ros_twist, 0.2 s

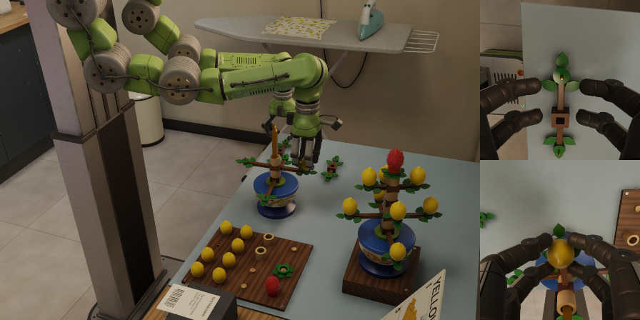R 555 4 169, 0 1 -100, -2 -100 -1, 15, tips 19 -15 145, 18 16 146, -18 16 146, -18 -15 146. L 378 330 36, 0 0 -100, 100 5 0, 36, tips 19 26 131, 18 -26 131, -18 -26 130, -18 25 131. Base. Camera 887 -1132 899, -36 77 -52, 92 39 -5

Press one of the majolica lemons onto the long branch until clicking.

right_twist: {linear: {x: 0.000, y: 0.000, z: 0.000}, angular: {x: 0.00, y: 0.00, z: 0.00}}
right_gripper: {position: 0.031}
right_thumb: {thumb_x: 0.000, thumb_y: -0.021, thumb_z: 0.005}
right_index: {index_x: 0.000, index_y: 0.019, index_z: 0.000}
right_middle: {middle_x: 0.000, middle_y: 0.022, middle_z: 0.000}
right_ring: {ring_x: 0.000, ring_y: -0.024, ring_z: 0.000}
left_twist: {linear: {x: 0.000, y: 0.000, z: 0.000}, angular: {x: 0.00, y: 0.00, z: 0.00}}
left_gripper: {position: 0.036}
left_thumb: {thumb_x: 0.000, thumb_y: 0.000, thumb_z: 0.000}
left_index: {index_x: 0.000, index_y: 0.000, index_z: 0.000}
left_middle: {middle_x: 0.000, middle_y: 0.000, middle_z: 0.000}
left_ring: {ring_x: 0.000, ring_y: 0.000, ring_z: 0.000}
cmd_vel: {linear: {x: 0.000, y: 0.000}, angular: {z: 0.00}}
